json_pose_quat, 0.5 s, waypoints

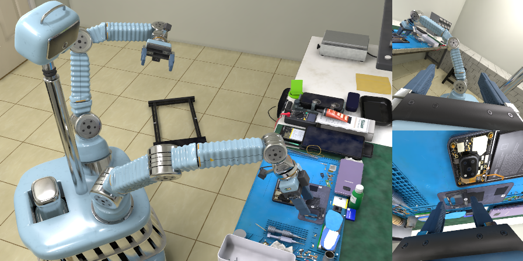R 571 -627 33, 38 -36 -85, 68 73 0, 55. L 354 52 220, -38 -92 -8, -89 34 29, 94. Camera -70 -1319 1040, 30 72 -63, 91 -40 -3
{"right": {"position": [0.571, -0.627, 0.033], "rotation": [0.250, 0.351, 0.897, -0.100], "gripper": 0.055}, "left": {"position": [0.354, 0.052, 0.220], "rotation": [0.613, 0.495, -0.543, 0.290], "gripper": 0.094}}

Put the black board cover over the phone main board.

{"right": {"position": [0.571, -0.625, 0.018], "rotation": [0.250, 0.351, 0.896, -0.101]}, "left": {"rotation": [0.613, 0.494, -0.543, 0.291]}}
